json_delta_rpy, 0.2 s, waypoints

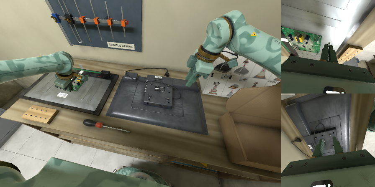R 543 -132 929, 0 10 -99, -100 0 0, 30. L 473 488 808, -1 39 -92, -100 1 1, 4. Base. Head 11 53. Camera 184 15 1261, 59 12 -80, 20 -98 0

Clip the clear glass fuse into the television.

{"right": {"position": {"x": -0.4, "y": 0.0, "z": -0.9}, "rotation": {"roll": 0.2, "pitch": 0.1, "yaw": 0.3}}, "left": {"position": {"x": 52.9, "y": 10.7, "z": 0.0}, "rotation": {"roll": 0.1, "pitch": -0.5, "yaw": -1.0}}, "base": {"forward": 0.2, "left": -0.3, "turn_left": 0.0}}
